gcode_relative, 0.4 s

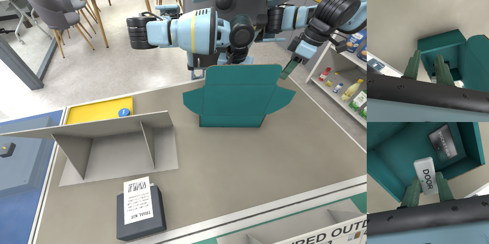R 436 15 130, -1 -1 -100, -30 -96 1, 31. L 436 200 182, -1 -26 -97, 87 -48 12, 29. Base. Camera 970 -117 587, -62 -8 -78, -4 100 -7

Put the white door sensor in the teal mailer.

T1 G91 G1 X15.0 Y61.4 Z-0.1 A0.3 B-0.1 C14.3 S19.9
